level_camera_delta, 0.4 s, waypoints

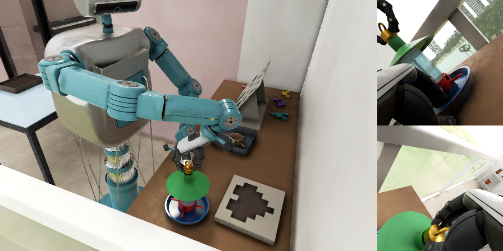R 15 553 599, 0 100 0, -100 0 4, 23, tips 15 28 124, 24 65 125, 7 66 125. L 6 733 678, 5 87 -49, -9 50 86, 26, tips 15 -27 124, 21 -67 125, 4 -67 125. Base. Camera 757, 1 55 84, 100 -3 0

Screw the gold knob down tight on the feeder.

R500502500500500500485t502517495i499491497m499491497 L500502499500499500496t500497500i500503500m500503500 B500500500
